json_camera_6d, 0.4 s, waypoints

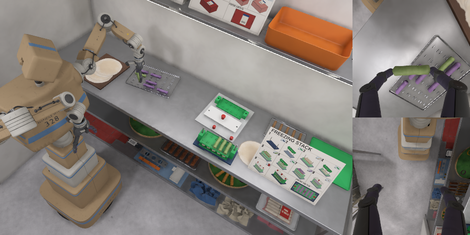R -468 119 1356, -9 62 78, 51 -64 58, 126, tips 0 -74 146, 0 74 147. L -258 -286 1825, -9 61 79, -32 -77 56, 77, tips 0 48 146, 0 -46 147. Base. Camera 1414, 9 -62 -78
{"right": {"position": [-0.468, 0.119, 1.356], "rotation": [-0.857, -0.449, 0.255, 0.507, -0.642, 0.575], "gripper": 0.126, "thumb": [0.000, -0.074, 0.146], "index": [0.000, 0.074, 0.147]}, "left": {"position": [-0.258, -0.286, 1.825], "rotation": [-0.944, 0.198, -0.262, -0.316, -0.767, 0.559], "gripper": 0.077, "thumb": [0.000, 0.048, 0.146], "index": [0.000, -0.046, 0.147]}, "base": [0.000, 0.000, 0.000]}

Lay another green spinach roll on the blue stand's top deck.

{"right": {"position": [-0.469, 0.118, 1.356], "rotation": [-0.857, -0.448, 0.255, 0.507, -0.643, 0.574], "gripper": 0.126, "thumb": [0.000, -0.074, 0.146], "index": [0.000, 0.074, 0.147]}, "left": {"position": [-0.227, -0.234, 1.762], "rotation": [-0.979, -0.199, 0.043, 0.182, -0.763, 0.621], "gripper": 0.061, "thumb": [0.000, 0.042, 0.146], "index": [0.000, -0.037, 0.146]}, "base": [-0.001, 0.000, 0.000]}
